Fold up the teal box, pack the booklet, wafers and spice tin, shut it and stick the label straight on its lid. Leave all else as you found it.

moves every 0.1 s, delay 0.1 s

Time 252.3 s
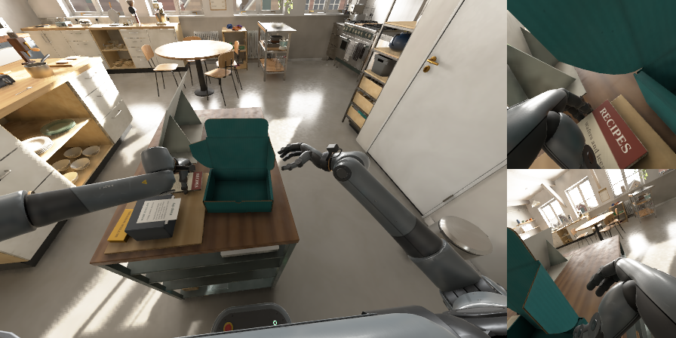C547 R527607361412547499499500600057t516510624i527583625m506584624r484583621e607603256 L434634360501600496510496401090t517513621i528406625m506407625r483408621e381561267

L500501500502500500500t499493501i500506501
L500502499503500500500
L500503499504500500500
L500503499504500501500
hold
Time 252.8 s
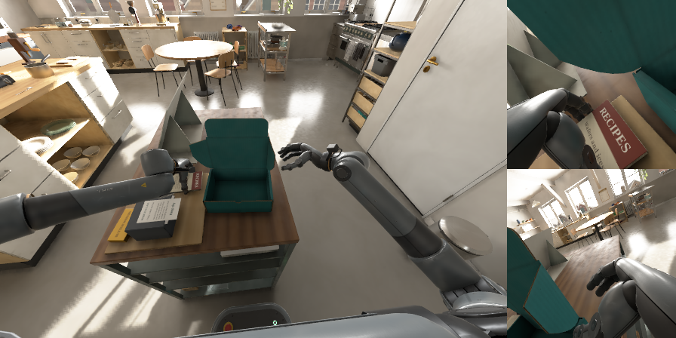C547 R527607361412547499499500600057t516510624i527583625m506584624r484583621e607603256 L434634360500600501510501400090t517513621i528406625m506407625r483407621e380562266

hold
L500502500
L500501500
L500499500
L500498500
L500495500t498494501
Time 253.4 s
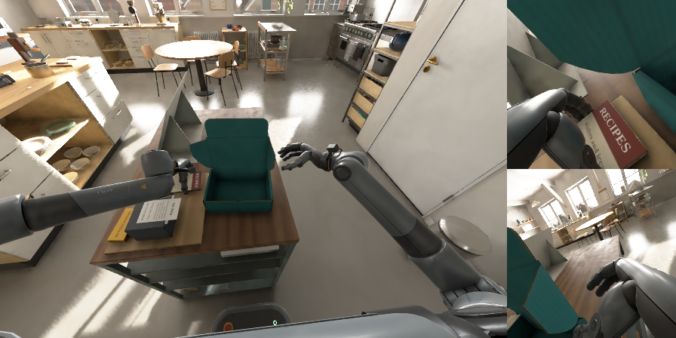C547 R527607361412547499499500600057t516510624i527583625m506584624r484583621e607603255 L434633360500600501510501400090t517513621i528406625m506407625r483407621e380561266

L500493500
L500492500e499492500
L500493500
L500495501
L500498500
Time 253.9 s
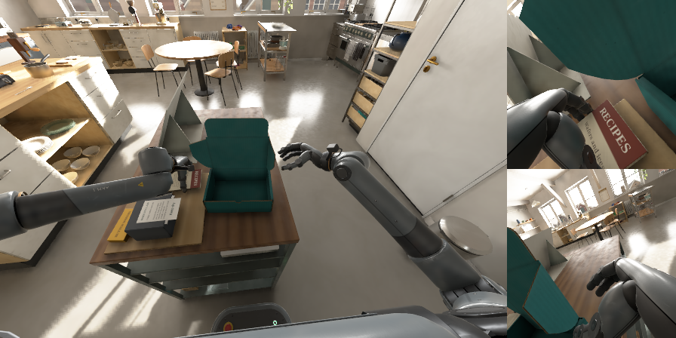C547 R527607361412547499499500600057t516510624i527583625m506584624r484583621e607603256 L434630360500600501510501400090t517513621i528406625m506407625r483407621e380559266

hold
L500499500
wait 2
L498494499
L496487498t498495501
L492477497
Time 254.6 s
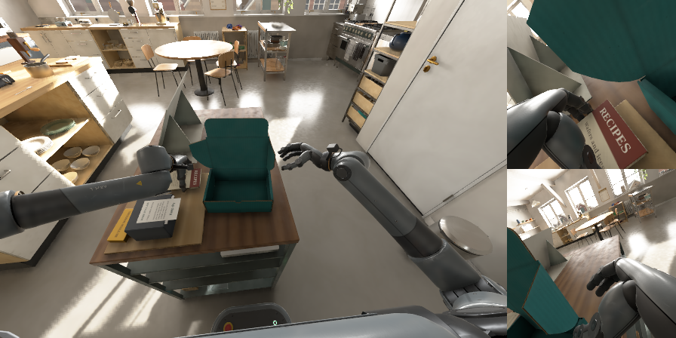C547 R527607361412547499499500600057t516510624i527583625m506584624r484583621e607603255 L433627359500600502510502400090t517514621i528406625m506407625r483407621e379557264

L489470496
L488465495
L488465494500501500500
L491470491500504500500
L496477487500507499500
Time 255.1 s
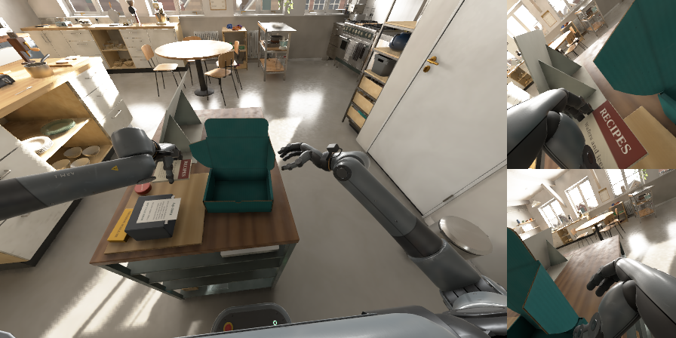C547 R527607361412547499499500600057t516510624i527583625m506584624r484583621e607603256 L427610356500600502506502400091t516514621i528407626m506407625r483408621e376547257

L502486483499512499500
L505493480499516500500
L507496478499517500500
L508497477499518500500
L509497477499518500500
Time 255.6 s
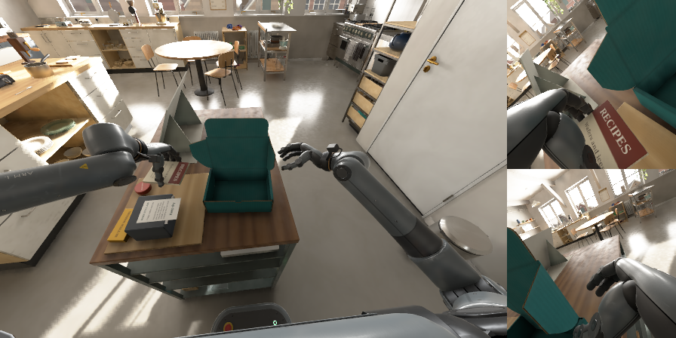C547 R527607361412547499499500600057t516510624i527583625m506584624r484583621e607603256 L430606344500600501476501403091t516514621i528407626m506407625r483408621e374541247

L509497478500518500500
L511498482500518500500
L514499487499518500500
L519499492499518500500
L522500496499518500500t500495501r500503500
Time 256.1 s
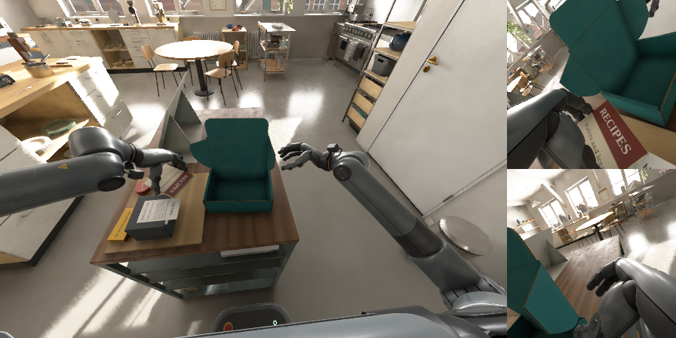C547 R527607361412547499499500600057t516510624i527583625m506584624r484583621e607603256 L437606337500600500448500415091t516514621i528407626m506407625r483408621e374538243

L523501499500518500500e502502515
L524501499500518499500
L524501499500518499500
L523501498500518500500
L523501499500518500500
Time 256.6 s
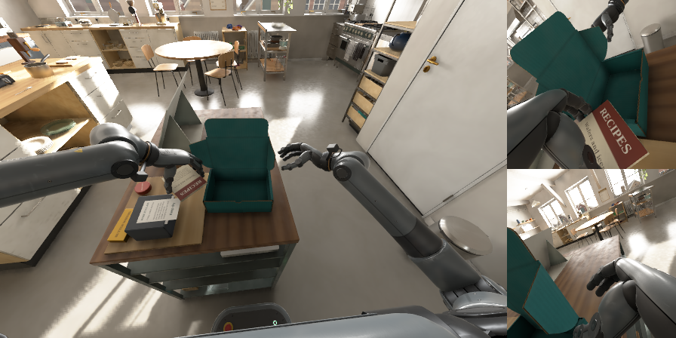C547 R527607361412547499499500600057t516510624i527583625m506584624r484583621e607603256 L449607336500600500423500437091t517514621i528407626m506408625r483408621e376540252

L524501499500518500500
L524500499500518500500
L524501499500518500500
L527502502500517500500
L531503505501517500500e515509531
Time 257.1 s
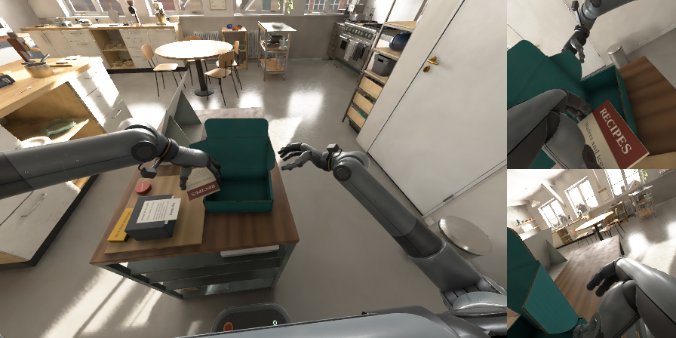C547 R527607361412547499499500600057t516510624i527583625m506584624r484583621e607603256 L462607336500600500406500466091t517514621i528407626m506408625r483408621e380545265

L535505507501517499500
L538506509502516499500
L539506510502516499500
L537505510502515499500
L528504508502511499500
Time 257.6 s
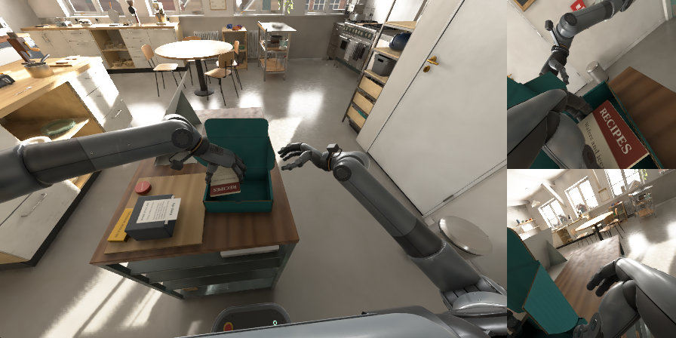C547 R527607361412547499499500600057t516510624i527583625m506584624r484583621e607603255 L482610341502600502400502496091t517514621i528407626m506408625r483408621e391552282

L518502505501507499500
L508501502501504500500
hold
hold
hold
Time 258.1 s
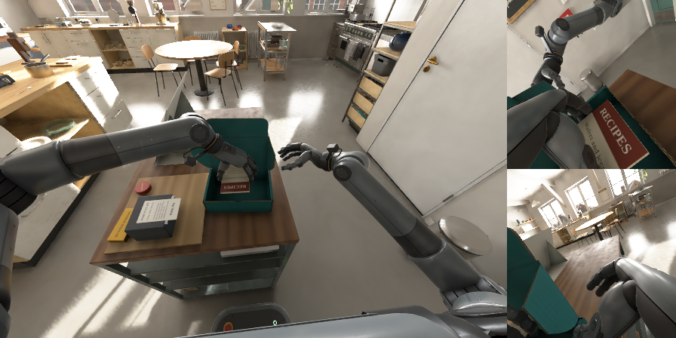C547 R527607361412547499499500600057t516510624i527583625m506584624r484583621e607603256 L487611342502600504400502503091t517514621i528407626m506408625r483408621e395554286

L500508500e500500500
L501517500499500500500e503504502
L502527500498500500500e505510504
L501534500498500500500
L501534500498500500500
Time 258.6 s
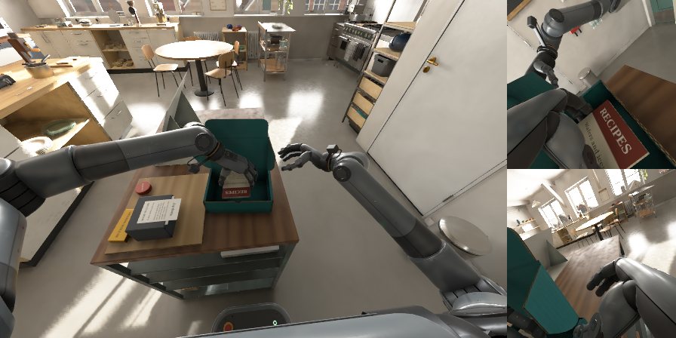C547 R527607361412547499499501600057t516510624i527583625m506584624r484583621e607603256 L488622342502600501400502503091t517514621i528407626m506408625r483408621e397558287

L501530500
L501523500
L500516500500500500500
L500510500
L500507500
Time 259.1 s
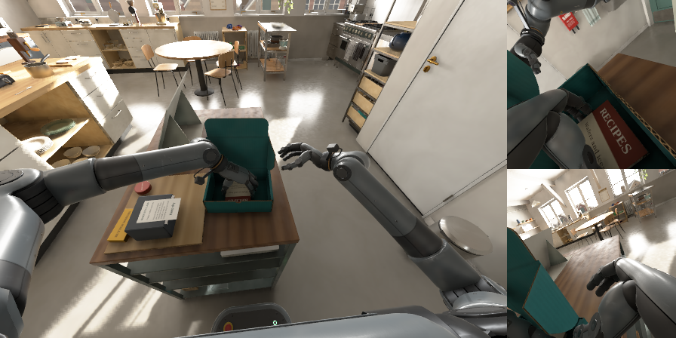C547 R527607361412547499499500600057t516510624i527583625m506584624r484583621e607603256 L488633342502600500400502503091t517514621i528407626m506408625r483408621e399564288

L500504500
hold
hold
Lt499497500i500503500m500503500r500502500
Lt500499500i500499500m500501500r500499500
Lt500501500m500499500
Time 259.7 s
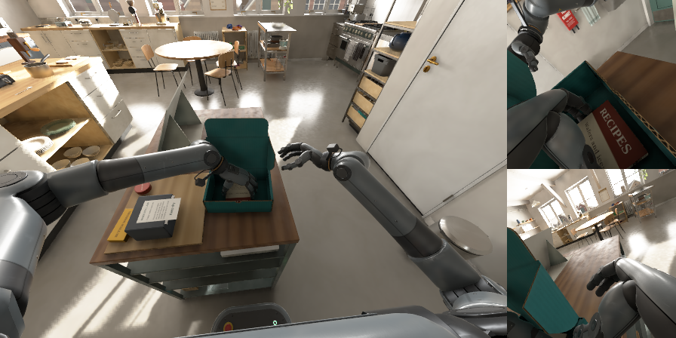C547 R527607361412547499499500600057t516510624i527583625m506584624r484583621e607603256 L488634343503600500400503503091t517515620i528407625m506408625r483408621e399565288

Lt500501499i500498500m500498500r500498500
Lt500502499i500498500m500497500r500497500
Lt500503498i500497500m500497500r500497500
Lt500509496i501487496m500486500r499489500
Lt500512494i502481492m500472492r498480495
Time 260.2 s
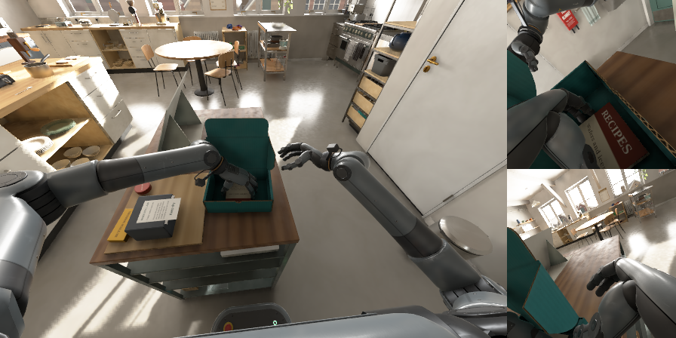C547 R527607361412547499499500600057t516510624i527583625m506584624r484583621e607603256 L488634342503600500400503503096t517519619i528402625m506404625r483404621e399565288

Lt500514490i502480489m500469486r498477491
Lt500508493i501487492m500483490
Lt500503497i501493496m500497497r499491495
Lt500498500m500503501r500497498
Lt500497503m500503501
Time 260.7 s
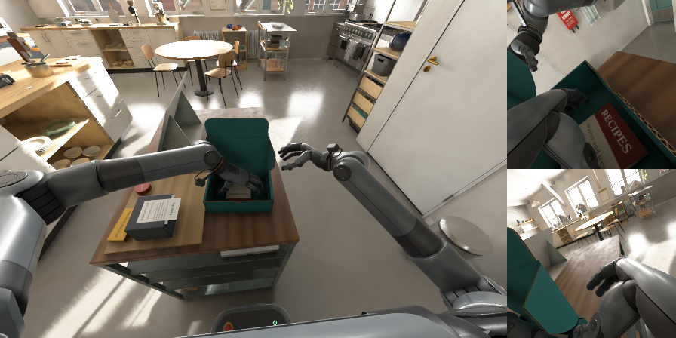C547 R527607361412547499499500600057t516510624i527583625m506584624r484583621e607603256 L488634342502600500400502503096t517533610i531379614m506375614r481379612e399565288

Lt500497504
hold
hold
L500499500
L500497500
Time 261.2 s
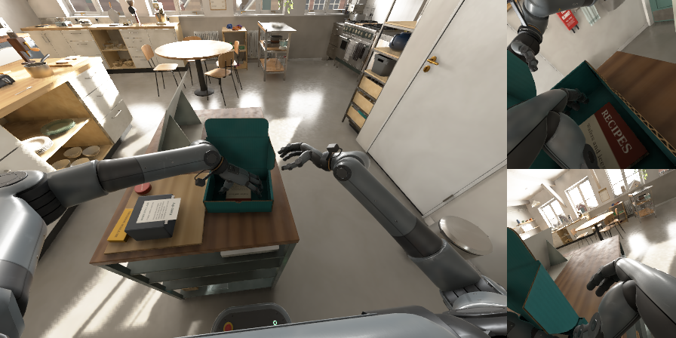C547 R527607361412547499499500600057t516510624i527583625m506584624r484583621e607603256 L488634342502600500400502503096t517529614i531379614m506377615r480378612e399565288

L500493499
L500488499
L500480498
L500470497e495482499
L499462495500499500500
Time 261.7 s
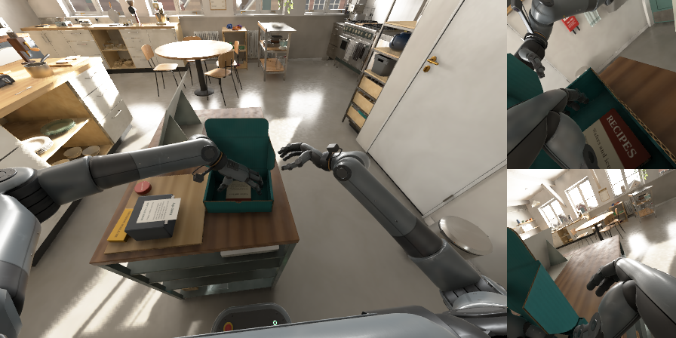C547 R527607361412547499499501600057t516510624i527583625m506584624r484583621e607603256 L488623342502600500400502503096t517529614i531379614m506377615r480378612e397560287

L496459494500498500500
L488465493499495501500
L478475494499490502500
L470485493499486503500
L465490493499484503500
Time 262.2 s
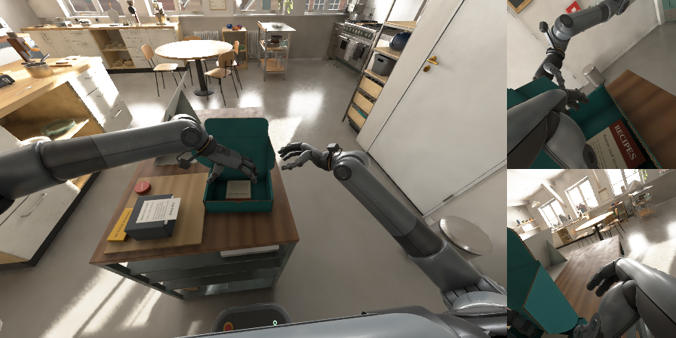C547 R527607361412547499499500600057t516510624i527583625m506584624r484583621e607603256 L479609338500600500401500489096t517529614i531379614m506377615r480378612e389550279

L463492493499483503500e479481470
L463492493499482504500
L463493492498482504500
L464495491498483502500
L464496490498483501500
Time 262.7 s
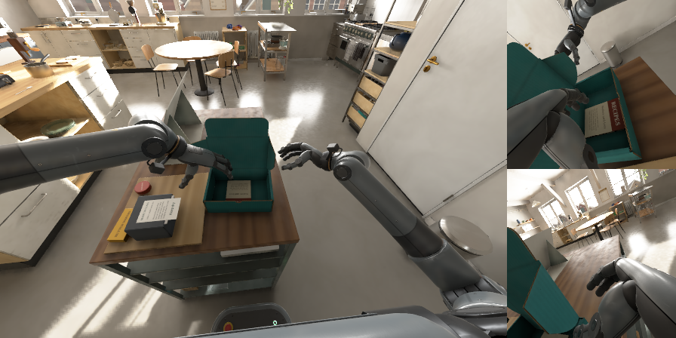C547 R527607361412547499499500600057t516510624i527583625m506584624r484583621e607603256 L459606334495600497410494458096t517529614i531379614m506377615r480378612e379542263

L465498489497482501500
L466499488497482501500
L466499488497482500500
L465499488497482500500
L466499488498483500500
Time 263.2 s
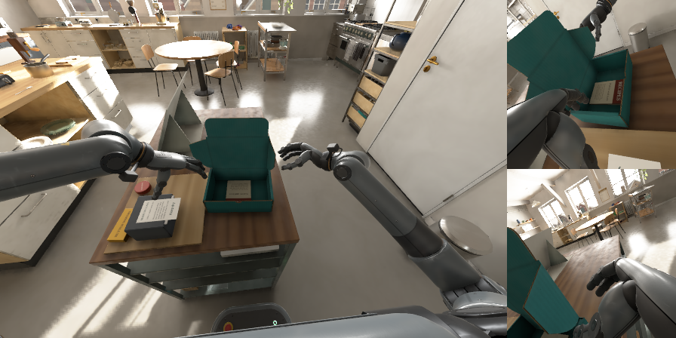C547 R527607361412547499499500600057t516510624i527583625m506584624r484583621e607603256 L441605328497599490429491430096t517529614i531379614m506377615r480378612e375535244

L466499487498483500500
L466499487497482500500
L466499488497482500500
L465499488497482500500
L465499487497482500500
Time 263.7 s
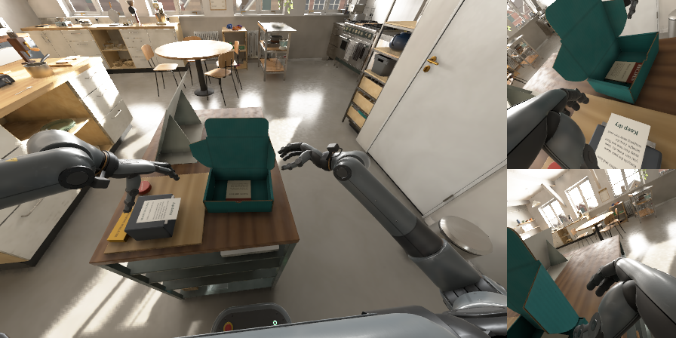C547 R527607361412547499499500600057t516510624i527583625m506584624r484583621e607603256 L422604321501599486455488411096t517529614i531379614m506377615r480378612e376529227

L466499487497483499500
L466499488498483500500
L465499488497482500500
L466499488497482500500
L467499488497483500500
